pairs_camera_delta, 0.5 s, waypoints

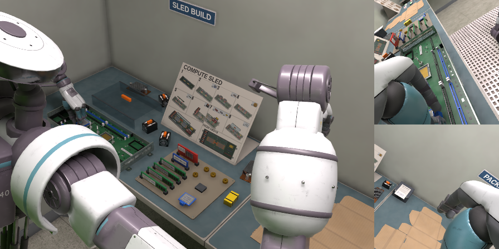R 263 52 937, -2 80 60, 66 -44 61, 119, tips 21 -14 152, 30 130 154, 6 130 155. L -490 -12 1814, -1 80 60, -82 -35 46, 1, tips 22 -43 153, 24 -73 155, 9 -56 79. Base. Camera 1133, 2 -80 -60

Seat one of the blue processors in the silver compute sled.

R: position x=+0 y=+0 z=+0 thumb thumb_x=+0 thumb_y=+0 thumb_z=+0 | L: position x=+0 y=+5 z=+3 grip=-1 thumb thumb_x=+2 thumb_y=-14 thumb_z=-4 index index_x=+2 index_y=+14 index_z=-5 middle middle_x=+0 middle_y=+0 middle_z=+0 | base forward=+0 left=+0 turn_left=+0.0
